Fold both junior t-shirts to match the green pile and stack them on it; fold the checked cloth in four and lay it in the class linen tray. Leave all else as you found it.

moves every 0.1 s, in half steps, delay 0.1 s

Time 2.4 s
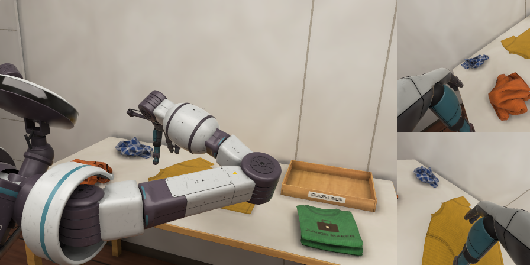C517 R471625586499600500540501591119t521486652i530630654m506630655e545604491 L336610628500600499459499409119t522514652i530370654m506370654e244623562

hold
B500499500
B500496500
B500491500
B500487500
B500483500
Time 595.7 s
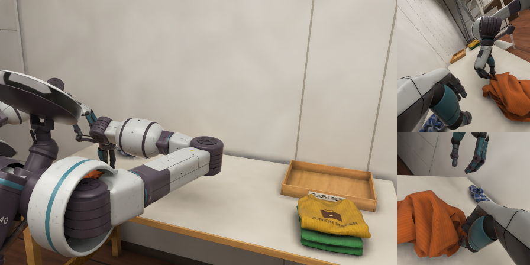C517 R404658622500600501499499600000t521546654i530564655m506559653e510609545 L370629663517598497403518515040t521472653i530412655m506412655e269615592

hold
Rm500496498
Rt503522492
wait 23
R506490498
R512478497
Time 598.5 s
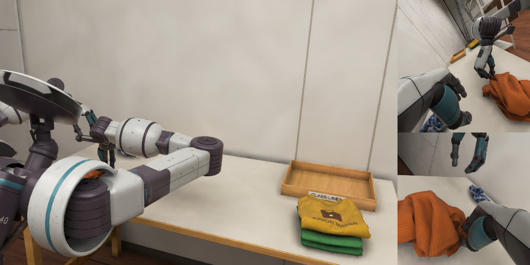C517 R404658622500600501499499600000t520547654i530564655m506557653e510609545 L370629663517598497403518515040t521472653i530412655m506412655e269615592

R519466494498498501500e513476488
R526460494497496499500
R529458493500496500500
R533464491500496500500
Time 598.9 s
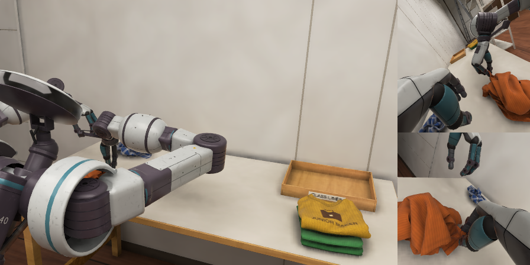C517 R408652621500600500497500600000t520547654i530564655m506557653e513604543 L370629663517598497403518515040t521472653i530412655m506412655e269615592

R535468490500494500500
R535470490500494500500
R538472487498494501500e529484469
R540474486498492501500e530484467
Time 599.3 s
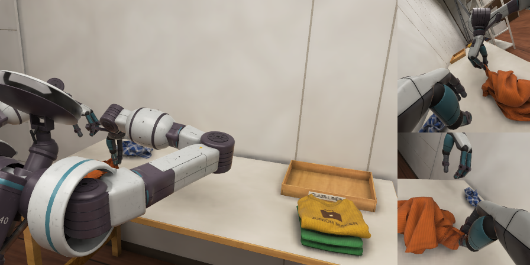C517 R415644619500600500493500600000t520547654i530564655m506557653e519602537 L370629663517598497403518515040t521472653i530412655m506412655e269615592

R542476485500492500500
R544480487500492500500
R546480486500492500500
R545482484498492501500
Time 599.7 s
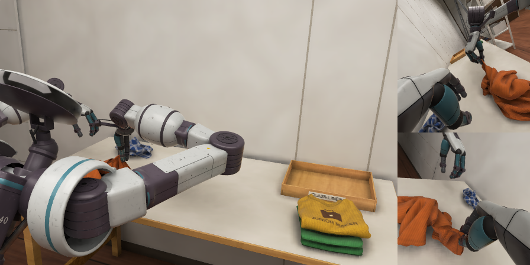C517 R424639616500600500487500599000t520548654i530564655m506557653e526600529 L370629663517598497403518515040t521472653i530412655m506412655e269614592

R538488487498492501500
R529492491500494500500e521496472
R515498494
hold
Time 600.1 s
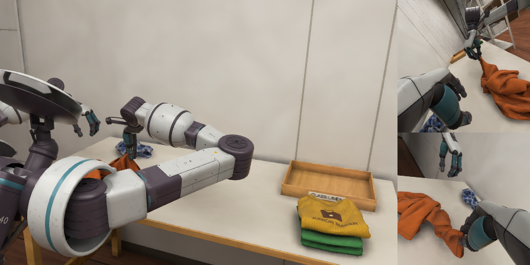C517 R432636614500600500482500598000t520548654i530564655m506557653e532600522 L370629663517598497403518515040t521472653i530412655m506412655e269615592

hold
hold
hold
hold
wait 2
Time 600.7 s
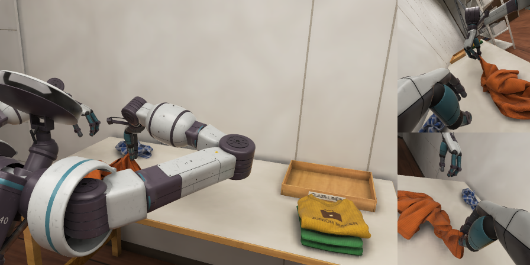C517 R433636613500600500482500598000t520548654i530564655m506557653e532600521 L370629663517598497403518515040t521472653i530412655m506412655e269615592

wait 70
L499500498t500498500i500501500m500501500
L491504484499502503500t500495500i500504500m500504500
L483508468500502504500i500502500m500501500
L472512453501502504500t501490498i500506499m500503499
L469518444501502504500t500499500i500502500m500502500e453494463
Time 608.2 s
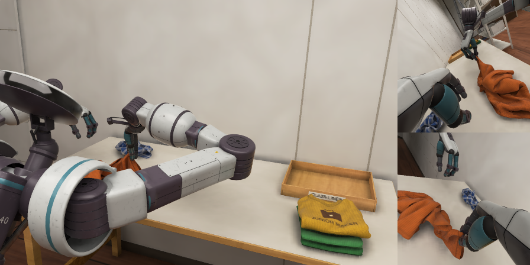C517 R433636613500600500482500598000t520548654i530564655m506557653e532600521 L368630659515599497403515516033t521468653i530415655m506414655e266615590

L470526441500504506500t500496499i500504499e455492462
L473528444500504506500t499503501i500499501m500500501
L477534449500504504500i500499500m500501500
L479536453498504505500
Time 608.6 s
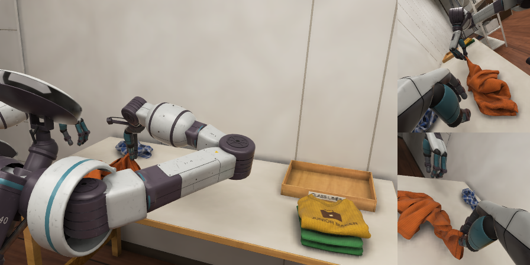C517 R433636613500600500482500598000t520548654i530564655m506557653e532600521 L361635646511599499402511519028t522465653i530417655m506416655e256614582

L480538456498504505500
L485538458500504504500
L492546460500506504500
L501550459500506504500
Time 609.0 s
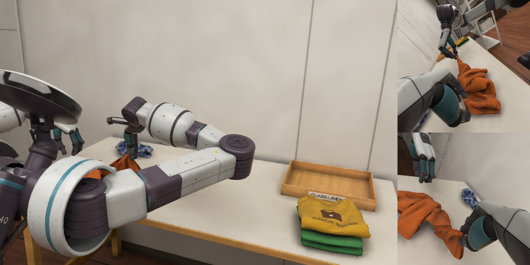C517 R433636613500600500482500598000t520548654i530564655m506557653e532600521 L358644636507600498403508522030t521467653i530417654m506416654e249614575

R501500502 L506546467501504504500
L507536475501502502500
L504520488
hold
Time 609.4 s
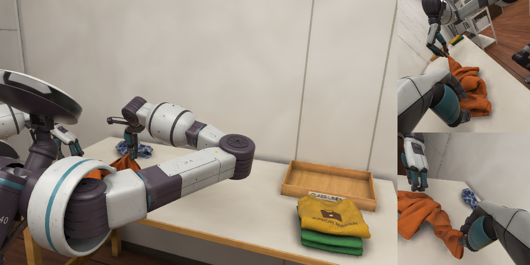C517 R433636613500600500482500598000t520548654i530564655m506557653e532600521 L359653630505600499403505524030t521467653i530417654m506416654e247615572

hold
hold
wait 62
L498514501
L496528500
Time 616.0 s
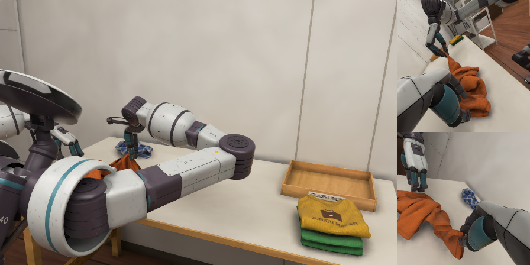C517 R433636613500600500482500598000t520548654i530564655m506557653e532600521 L359653630505600498403505524030t521467653i530417654m506416654e247615571

L496534500499500498500
L496534500
L496534500499500498500e496496495
L496530500
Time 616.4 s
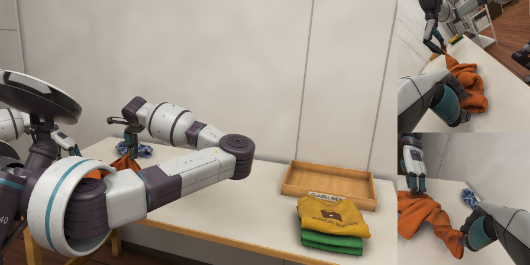C517 R433636613500600500482500598000t520548654i530564655m506557653e532600521 L358660630506600498403506524030t521467653i530417654m506416654e246616570

L498518501
hold
hold
hold
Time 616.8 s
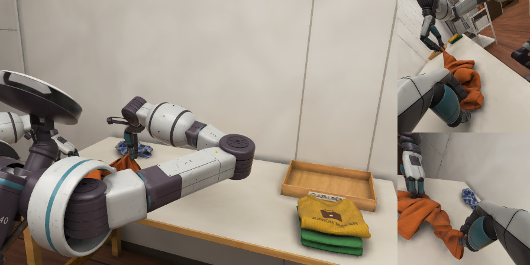C517 R433636613500600500482500598000t520548654i530564655m506557653e532600521 L357664630506600498403507524030t521467653i530417654m506417654e245616569

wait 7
L502502499
hold
L500504500
L500504500
L500504500
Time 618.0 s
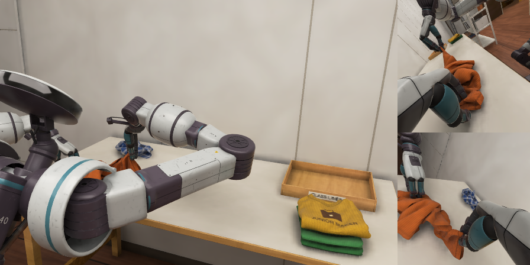C517 R433636613500600500482500598000t520548654i530564655m506557653e532600522 L358664630506600498403507524030t521467653i530417654m506417654e245616570

L500504500
Li500500501
R500500500
hold
Li501500500
hold
Lt500501500
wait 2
L500504500t500500499i500502500
L502504499t500496500i499505500m500504500
L504504499i499506500m500505500
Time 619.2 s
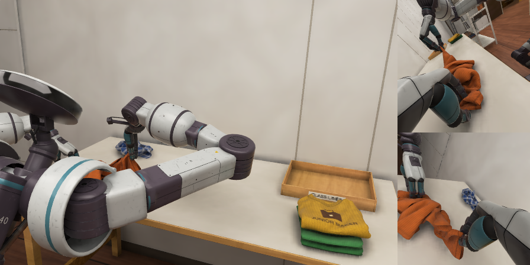C517 R433636613500600500482500598000t520548654i530564655m506557653e532600521 L357665630506600498403506524029t521467653i530417655m506417654e245616570

L504504499i500506499
L504506499t500495500i500507500m500505500
L504506500t500495500i500506500m500505500
L504504500t500494500i500505500m500505500
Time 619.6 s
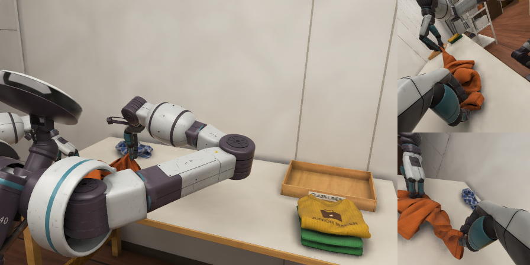C517 R433636613500600500482500598000t520548654i530564655m506557653e532600522 L358665629506600498403506524021t521464653i530424655m506422654e245616570

L504504499t500494500i500507500m500505500
L504504499t500494500i500506500m500505500
L504504499t500494500i500507500m500505500
L504506499t500494500i500508499m500505500
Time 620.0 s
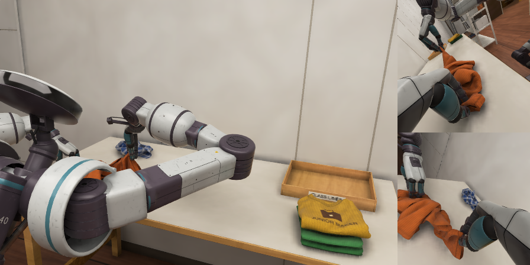C517 R433636613500600500482500598000t520548654i530564655m506557653e532600521 L359665629506600498403507524008t521458654i530431655m506428654e246616570

Lt500494500i500507499m500505500
L500504500t500493499m500505500
Lm500505500
Lt500496499m500506500
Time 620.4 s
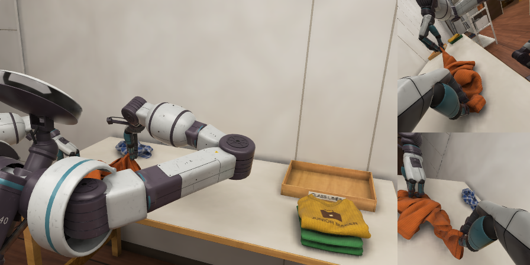C517 R433636613500600500482500598000t520548654i530564655m506557653e532600521 L360664629506600498403507524000t521455655i530436655m506434655e246617570

Lt501490497i500506498m500502499
Lt502483495i499511496m500503498
L498506501500500500500t502476492i499516494m501505497
Lt503475491i498517493m501505497
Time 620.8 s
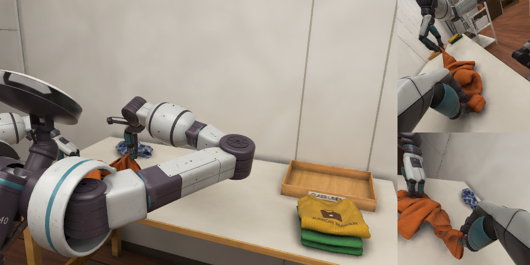C517 R433636613500600500482500598000t520548654i530564655m506557653e532600521 L360665629506600498403507524000t521454654i530436655m506437654e246617570

hold
hold
hold
Lt504476492
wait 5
R504498499 L501496502
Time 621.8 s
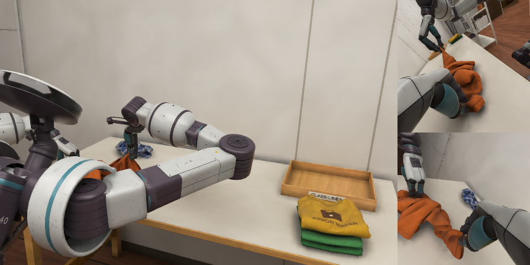C517 R433636613500600500482500598000t520548654i530564655m506557653e532600521 L360665629507600498403507525000t519453654i528435656m506437654e246617570

R507494497500498500500 L503484501502498499500
R512490497 L503470501503496501500
R513486495500496500500 L504458500503496501500
R519482493 L507446501503496501500
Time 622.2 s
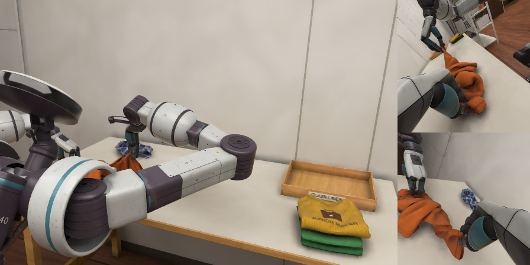C517 R435634613500600500480500598000t520548654i530564655m506557653e533599520 L360660629506600499403506523000t519453654i528435656m506437654e246616570

R523478493498496501500 L510438503505496502500
R526474494498496501500 L512434502505496502500
R526470494499496498500 L514430503504494500500
R527468493499496498500 L515432505503494501500e513482516
